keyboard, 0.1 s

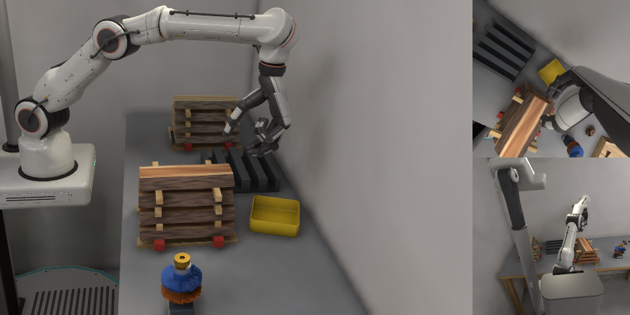R 49 483 1093, -62 78 -9, 77 63 14, 60, tips 21 26 177, 34 107 178, 9 107 178, -14 58 93, -31 56 84. Base. Camera 741, 3 44 90, 100 -8 0

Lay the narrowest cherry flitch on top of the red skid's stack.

> d1 r11 i1 l3
